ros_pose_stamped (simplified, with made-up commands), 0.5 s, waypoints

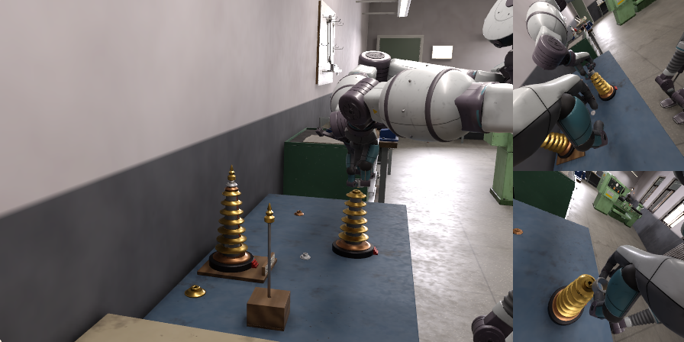R 532 -9 232, -2 -3 -100, -49 -87 4, 15, tips 24 33 133, 26 82 135, 9 55 79. L 506 310 315, 0 -3 -100, -11 99 -3, 16, tips 24 -33 134, 26 -84 135, 9 -54 93. Base. Camera 452 1531 603, 26 -94 -21, -96 -27 1
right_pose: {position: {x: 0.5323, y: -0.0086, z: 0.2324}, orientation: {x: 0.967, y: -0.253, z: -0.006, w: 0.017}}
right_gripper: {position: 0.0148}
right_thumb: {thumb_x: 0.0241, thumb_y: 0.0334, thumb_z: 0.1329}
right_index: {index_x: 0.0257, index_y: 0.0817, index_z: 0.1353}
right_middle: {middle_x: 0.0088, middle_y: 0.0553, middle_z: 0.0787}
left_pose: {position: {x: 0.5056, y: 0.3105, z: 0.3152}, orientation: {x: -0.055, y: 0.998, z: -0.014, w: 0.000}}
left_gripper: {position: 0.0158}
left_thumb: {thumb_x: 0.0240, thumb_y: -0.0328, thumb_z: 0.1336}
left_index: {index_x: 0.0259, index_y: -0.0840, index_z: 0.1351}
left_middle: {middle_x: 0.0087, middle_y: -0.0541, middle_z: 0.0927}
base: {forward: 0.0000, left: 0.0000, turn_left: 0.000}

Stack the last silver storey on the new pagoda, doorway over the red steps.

right_pose: {position: {x: 0.5393, y: -0.0282, z: 0.2203}, orientation: {x: 0.992, y: -0.124, z: -0.001, w: 0.019}}
right_gripper: {position: 0.0001}
right_thumb: {thumb_x: 0.0244, thumb_y: 0.0386, thumb_z: 0.1307}
right_index: {index_x: 0.0265, index_y: 0.0753, index_z: 0.1332}
right_middle: {middle_x: 0.0088, middle_y: 0.0553, middle_z: 0.0786}
left_pose: {position: {x: 0.5053, y: 0.3107, z: 0.3154}, orientation: {x: -0.055, y: 0.998, z: -0.015, w: 0.001}}
left_gripper: {position: 0.0159}
left_thumb: {thumb_x: 0.0239, thumb_y: -0.0329, thumb_z: 0.1336}
left_index: {index_x: 0.0255, index_y: -0.0845, index_z: 0.1351}
left_middle: {middle_x: 0.0087, middle_y: -0.0541, middle_z: 0.0928}
base: {forward: 0.0008, left: -0.0001, turn_left: -0.001}
